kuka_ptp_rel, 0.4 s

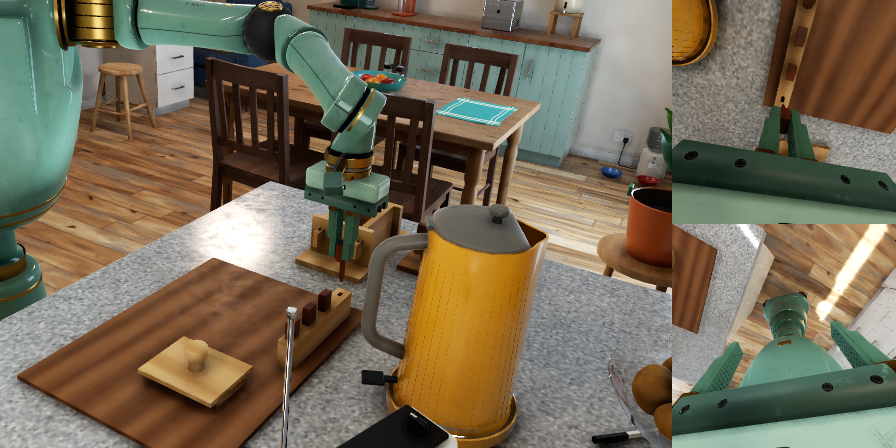R joints 136 19 -91 94 -92 124 -145, 345 -44 447, 0 0 -100, 0 -100 0, 110. L joints 100 70 -110 62 127 -93 -22, 452 602 130, 1 0 -100, -65 -76 -1, 11. Torso joints 424. Base. Camera 1275 375 568, -88 23 -42, 22 97 8

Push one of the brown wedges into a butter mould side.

R: PTP_REL {A1 -0.07, A2 0.01, A3 0.01, A4 0.08, A5 0.00, A6 -0.07, A7 0.10}
L: PTP_REL {A1 9.11, A2 12.49, A3 -1.05, A4 10.67, A5 -1.56, A6 -8.95, A7 2.87}
L: GRIP(0.0)
